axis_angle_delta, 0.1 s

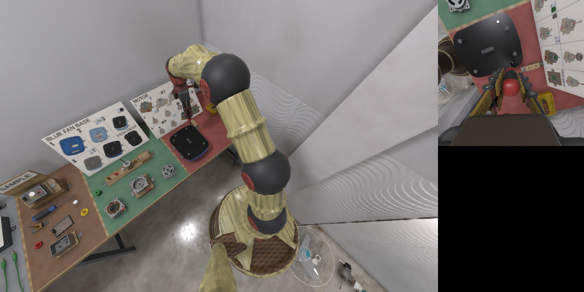R 675 153 1048, 0 0 -100, 99 11 0, 28. Camera 39 172 1705, 47 -16 -87, -32 -95 0

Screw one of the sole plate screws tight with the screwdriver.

position: 0.1 0.1 -0.6; rotation: -0.01 -0.01 -1.00 32.0; gripper: 0.0
